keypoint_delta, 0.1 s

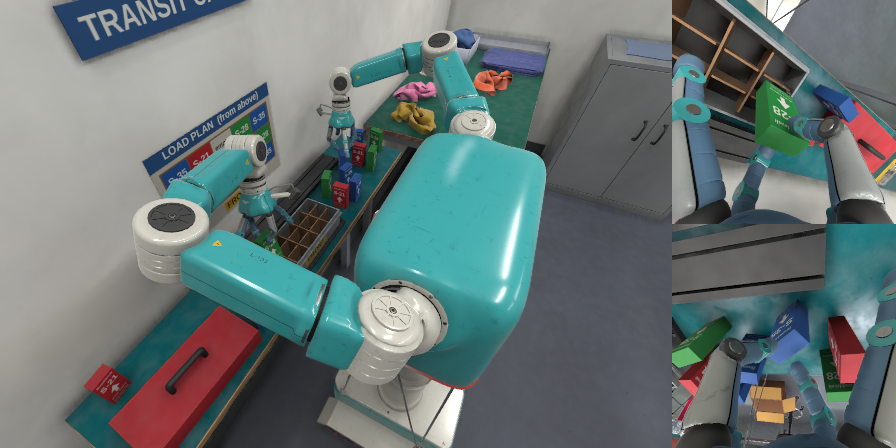R 11 638 969, 2 99 -17, 99 1 16, 21, tips 0 -17 123, 96 0 108, 0 17 123, -92 0 112. L -182 598 524, 6 95 -30, 78 -23 -58, 19, tips 0 15 124, 87 0 116, 0 -18 124, -91 0 113. Base. Camera 744, -1 73 69, 100 2 0

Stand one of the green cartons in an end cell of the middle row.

R501503499490500499509500502t500494500i500500500m500505500r496500496 L500502500491503509513496491t500494498i500500500m500508497r500500500 B500500500
